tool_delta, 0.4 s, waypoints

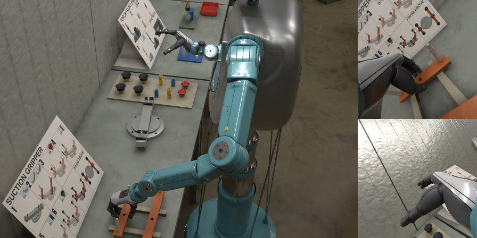R -64 1067 1864, -95 9 -30, -31 -38 87, 96, tips 15 -12 123, 21 106 124, 4 106 125. L -176 1294 1075, -1 100 0, 98 1 -19, 27, tips 15 -25 125, 24 -67 126, 6 -67 126. Base. Camera 2167, 1 63 78, 100 -1 0

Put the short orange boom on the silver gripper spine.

R500500500 L500500500500500500483t501484495i499509497m499507496 B499500500
